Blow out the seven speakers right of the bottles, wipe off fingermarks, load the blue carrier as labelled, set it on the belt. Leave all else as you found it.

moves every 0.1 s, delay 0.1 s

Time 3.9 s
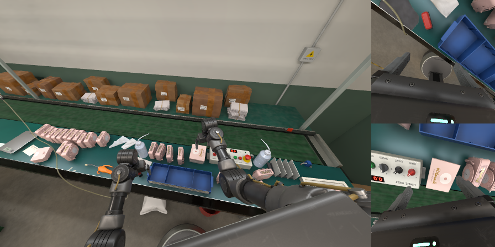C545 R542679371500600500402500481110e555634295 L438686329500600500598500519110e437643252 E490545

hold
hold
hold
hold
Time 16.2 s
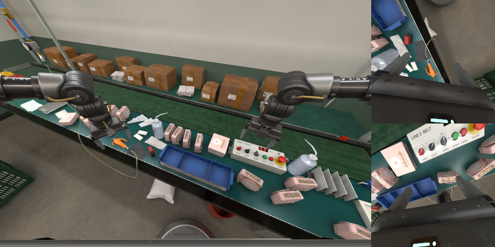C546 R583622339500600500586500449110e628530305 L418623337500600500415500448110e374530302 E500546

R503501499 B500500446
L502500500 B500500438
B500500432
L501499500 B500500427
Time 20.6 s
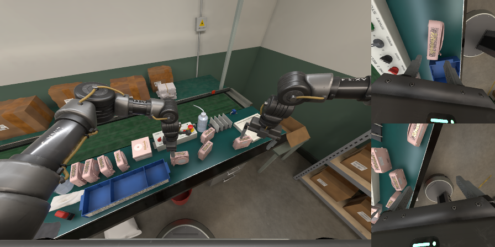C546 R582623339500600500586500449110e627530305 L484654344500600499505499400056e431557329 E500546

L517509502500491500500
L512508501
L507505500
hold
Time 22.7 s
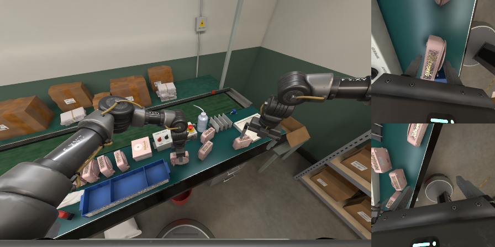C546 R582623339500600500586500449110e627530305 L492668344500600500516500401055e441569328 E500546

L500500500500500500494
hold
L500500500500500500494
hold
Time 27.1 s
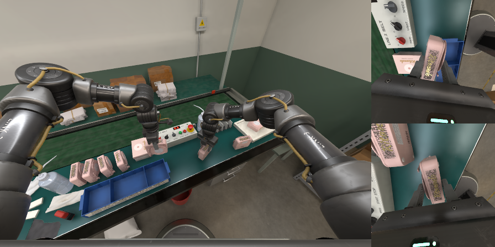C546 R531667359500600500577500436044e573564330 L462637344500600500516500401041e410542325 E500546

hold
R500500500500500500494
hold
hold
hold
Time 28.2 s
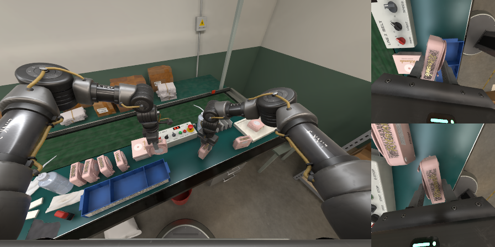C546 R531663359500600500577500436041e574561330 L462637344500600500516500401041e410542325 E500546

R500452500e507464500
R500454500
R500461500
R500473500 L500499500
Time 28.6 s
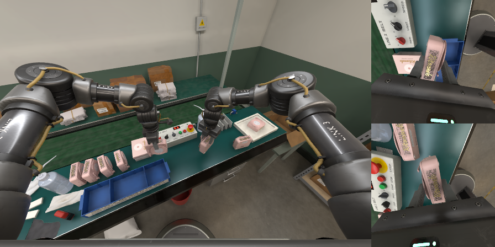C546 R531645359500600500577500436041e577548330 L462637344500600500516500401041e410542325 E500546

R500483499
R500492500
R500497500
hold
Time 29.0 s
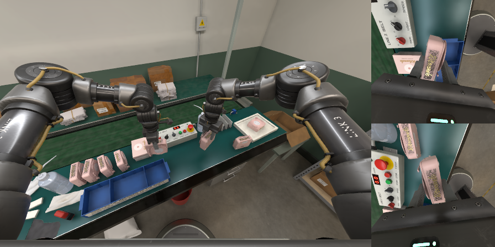C546 R531637359500600500577500436041e578543329 L462637344500600500516500401041e410542325 E500546

hold
B499500502
B494500508
B488500517
B481500527
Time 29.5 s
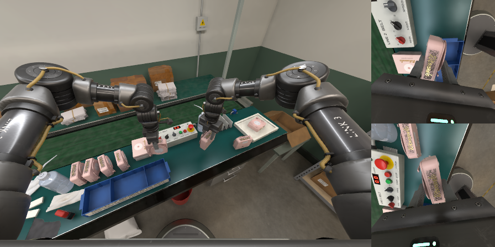C546 R531637359500600499577500436041e578543329 L462637344500600500516500401041e410542324 E500546

R498497497 L498498497 B475499536
L498498497 B468499545
R498498498 B463498552
B458498559
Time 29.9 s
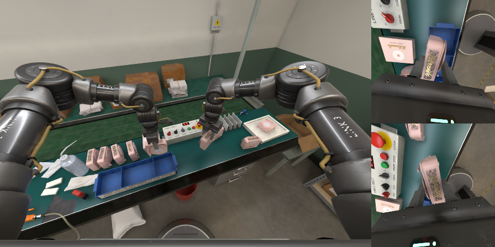C546 R531637359500600499577500436041e578543329 L461637344500600500516500401041e410542324 E500546

L500498498 B454497565
R500498498 L499498498 B451497569
R499498499 L499499499500499500500 B447496574
B444496578
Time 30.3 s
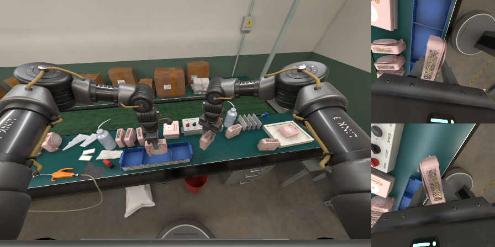C546 R531637359500600499577499436041e578543329 L461637344500600500516500401041e409542324 E500546

B443496579
L501498498 B441495581
B441495583
B441495582
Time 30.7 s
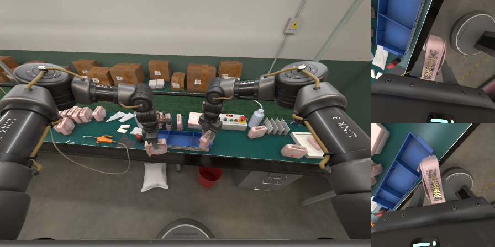C546 R531637359500600499577499436041e578543329 L461637344500600500517500401041e410542325 E500546

B443496578
B444496576
B447496574
B450496570
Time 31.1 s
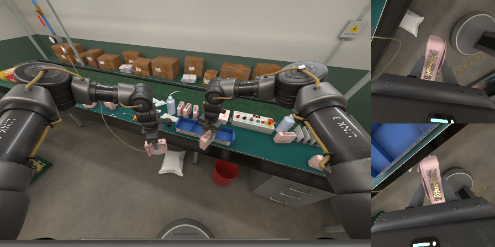C546 R531637359500600499577499436041e578543329 L461637344500600500517500401041e410542325 E500546

B454497564
B458497557
R502500500 B463497550
L502500501 B468498543
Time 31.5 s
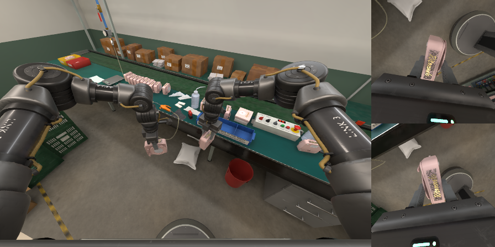C546 R531637359500600500577499436041e578543330 L461637344500600500517500401041e410542325 E500546

R502500500 L502500501 B474498534
R502500501 B480499526
B487499518
R502500501 L502500501500501500500 B494499509
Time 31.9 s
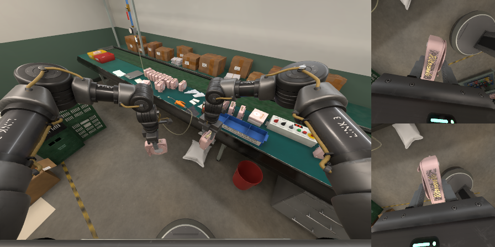C546 R531637359500600500577500436041e578543330 L461637344500600500517500401041e410542325 E500546

B501499505
B508499505
B515499508
B522499513
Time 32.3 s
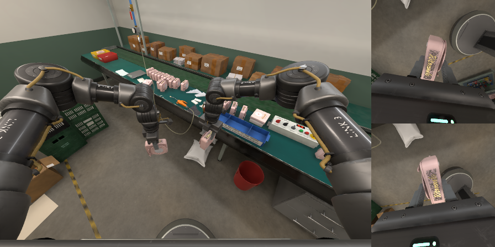C546 R531637359500600500577500436041e578543330 L462637344500600500516500401041e409542325 E500546

B529500517
B536500520
L499500502 B542500521
B549501523
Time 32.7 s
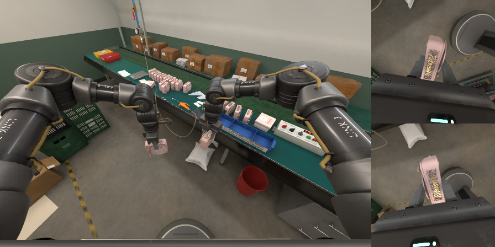C546 R531637359500600500577500436041e578543330 L462637344500600500516500401041e410542325 E500546

B553501526
R499500501 L499500501 B557502525
B562502526
B566502527
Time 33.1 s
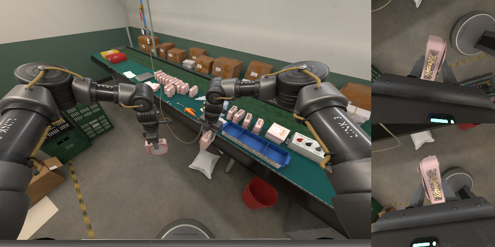C546 R531637359500600500577500436041e578543329 L461637344500600500516500401041e409542325 E500546

B567503526
B570503527
B570503525
B571503523
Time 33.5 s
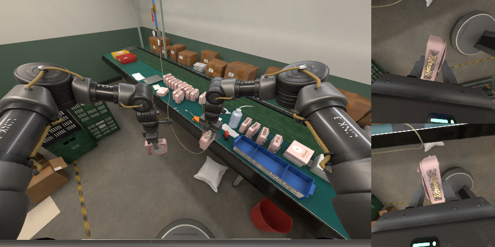C546 R531637359500600499577500436041e577543329 L461637344500600500516500401041e409542325 E500546

B571503523
B568502521
B567502520
B562502520
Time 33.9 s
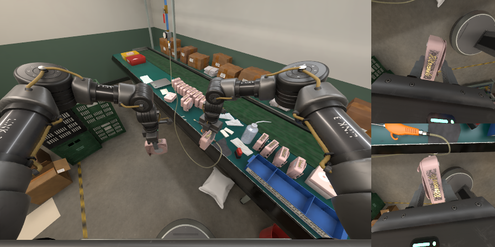C546 R531637359500600500577500436041e578543329 L461637344500600500516500401041e409542325 E500546

B559502519
R500498498 L500499498 B555502517
B550502514
B544501512
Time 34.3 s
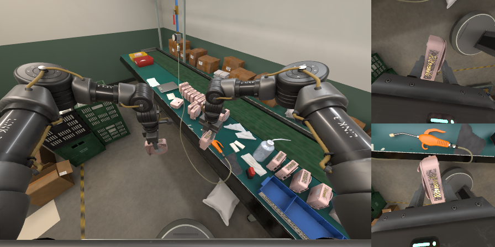C546 R531637359500600499577500436041e578543329 L461637344500600500516500401041e410542325 E500546

B538501510
B532501509
L500498498 B524501507
B517501504
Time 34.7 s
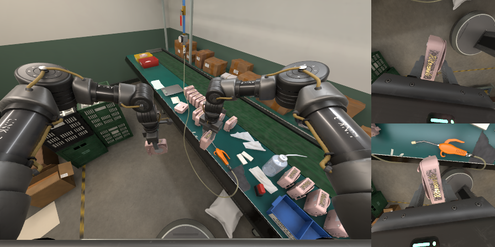C546 R531637359500600499577499436041e578542329 L461637344500600500516500401041e409542324 E500546

B510501503
hold
hold
hold
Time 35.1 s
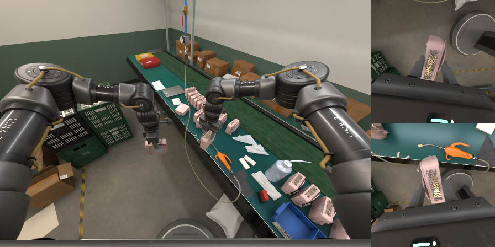C546 R531637359500600499577499436041e578542329 L462637344500600500516500401041e410542324 E500546

hold
hold
hold
hold
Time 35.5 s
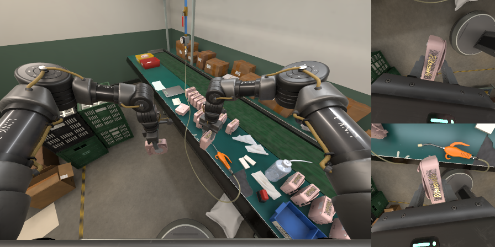C546 R531637359500600500577500436041e578543329 L462637344500600500516500401041e410542325 E500546

hold
R506499498500501500500 B500500500
R514499498500503500500
R527500497500506500500
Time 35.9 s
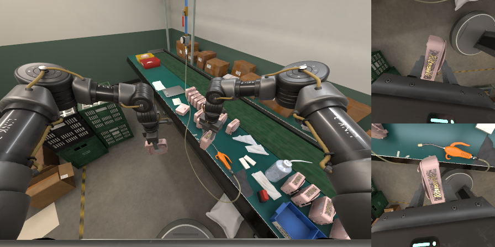C546 R532637359500600500577500436041e578543329 L462637344500600500516500401041e410542325 E500546

R539500495500509500500
R549500493500511500500
R554500493500513500500
R556500493500513500500
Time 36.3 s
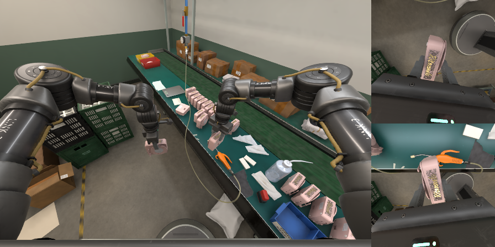C546 R546637357500600500569500428041e592543326 L462637344500600500516500401041e410542325 E500546

R556500493500513500500e546497480
R556500492500513500500
R556500493500513500500
R556500493500513499500
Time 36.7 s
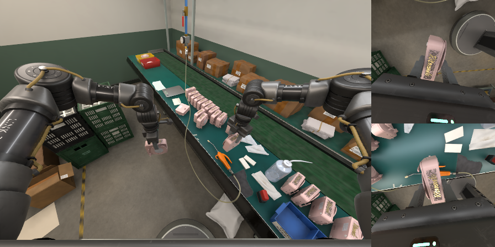C546 R569638355500600500554500416041e611543319 L462637344500600500516500401041e410542325 E500546

R556500493500513499500
R556500492500513500500
R556500492500513500500e532499473
R556500493500513500500e528499474
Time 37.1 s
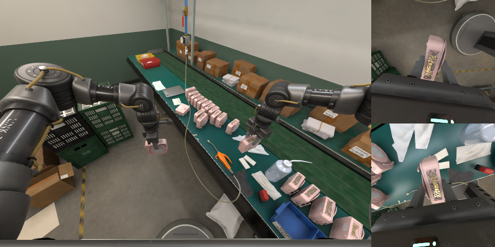C546 R591638352500600500538500408041e626544309 L462637344500600500516500401041e409542325 E500546

R556500493500513499500e525499475
R556500493500513499500
R555500493500513499500
R550501493500513500500
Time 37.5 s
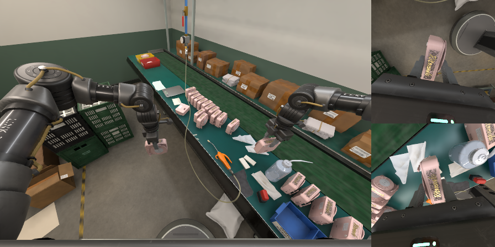C546 R614638350500600500521500402041e636544299 L462637344500600500516500401041e409542325 E500546

R543502494501512500500
R530503496
R518504497500503499500
R507503499
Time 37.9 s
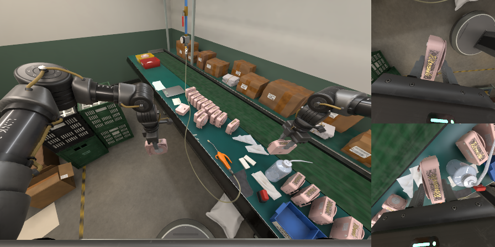C546 R632639348500600500505500400041e642546292 L461637344500600500516500401041e409542325 E500546

R502501500
hold
hold
hold
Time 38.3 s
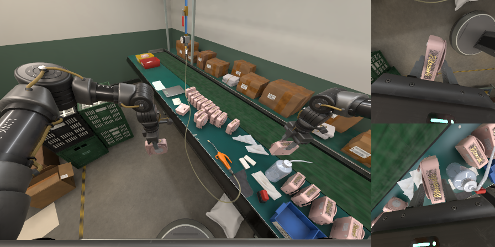C546 R634640347500600500505500400041e642546292 L462637344500600500516500401041e410542325 E500546

R499506500
R499514500
R500524500
R500531500e496514507
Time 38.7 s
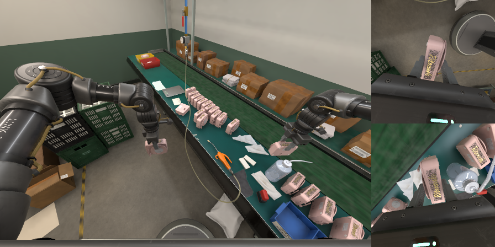C546 R634643348500600500505500400041e642548293 L462637344500600500516500401041e410542325 E500546

R500538500e494519509
R500541499e493521508
R500535499
R500525500
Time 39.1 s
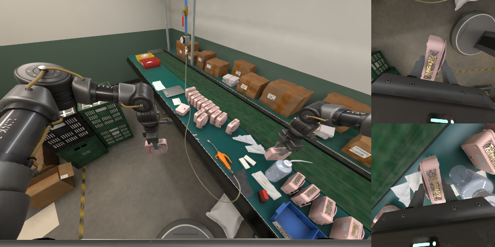C546 R634658347500600500505500400041e639555296 L462637344500600500516500401041e409542325 E500546

R500516500
R499511499
R499505499
R500502499500500500510
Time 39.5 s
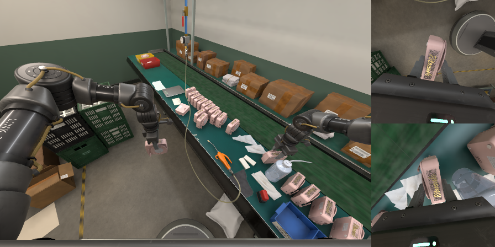C546 R634667348500600500505500400041e637560298 L462637344500600500516500401041e409542325 E500546

R501500500500500500509
hold
R500500500
hold
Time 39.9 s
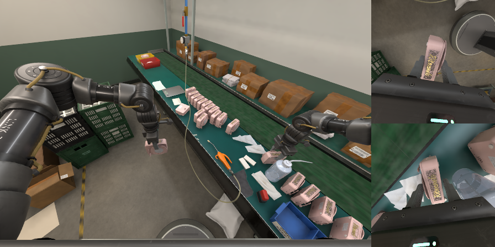C546 R634667348500600500505500400050e637561298 L462637344500600500516500401041e410542325 E500546

hold
R500493499
R500484500
R500468500
R499456500
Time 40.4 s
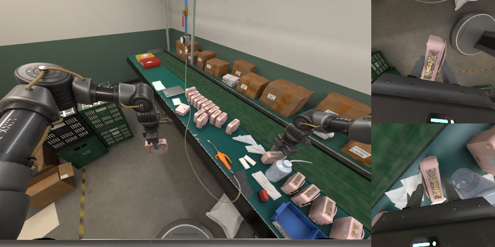C546 R634665347500600500505500400050e638559297 L462637344500600500516500401041e410542325 E500546

R500445499
R500442499e508467489
R500443500
R500449500
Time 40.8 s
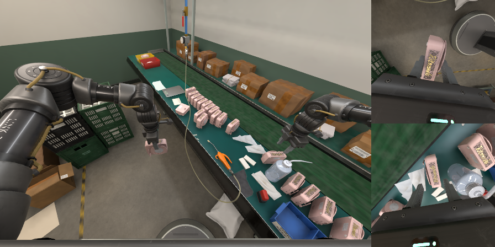C546 R634644347500600501505501400050e642548293 L462637344500600500516500401041e410542325 E500546

R500463500
R500476500
R500489499
hold
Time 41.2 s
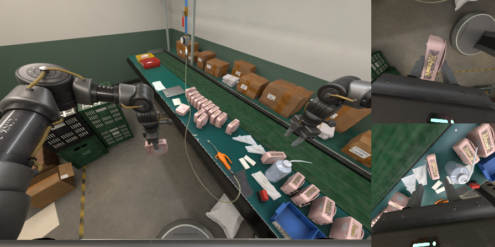C546 R634629348500600500505500400050e643541290 L462637344500600500516500401041e410543325 E500546

hold
hold
B500500498
B500500493
B500500484
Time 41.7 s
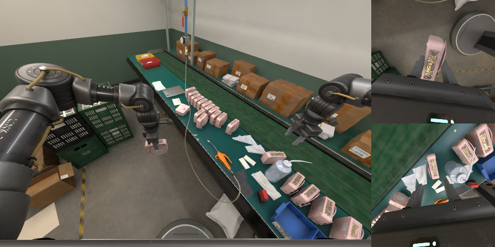C546 R634628347500600500505500400050e643540290 L462637344500600500516500401041e410543325 E500546

B500500475
B500500466
R502500499 L502499500 B500500459
B500500452
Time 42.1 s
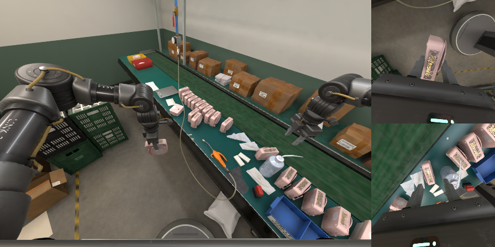C546 R634628347500600500505500400050e643540290 L462637344500600500516500401041e410543325 E500546

R501500498 B500500446
B500500440
L501499499 B500500433
B500500429
